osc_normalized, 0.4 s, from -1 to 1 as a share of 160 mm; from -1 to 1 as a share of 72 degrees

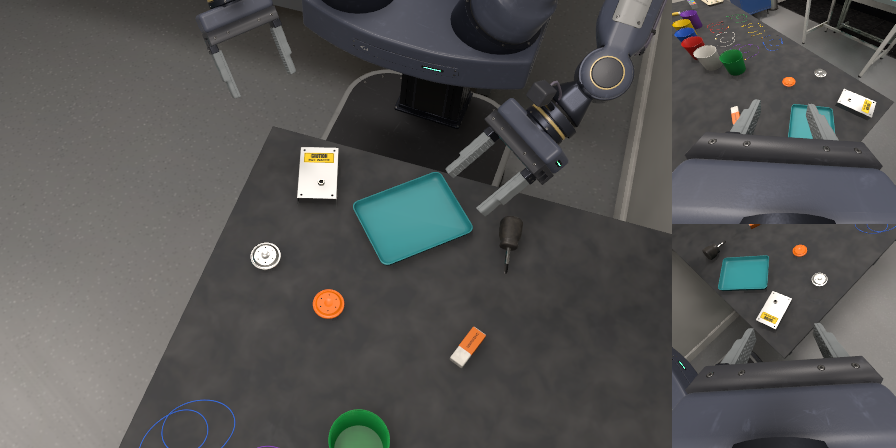R 460 -140 957, 42 55 -72, 78 -63 -3, 84. L 541 218 973, 70 -51 -50, -63 -77 -9, 66. Camera 1114 269 1832, -45 -20 -87, -38 92 -2

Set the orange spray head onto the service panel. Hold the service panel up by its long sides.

[-0.018, 0.232, -0.266, 0.010, -0.025, -0.173, -0.53, 0.367, -0.355, -0.194, -0.002, 0.061, 0.105, -0.20]
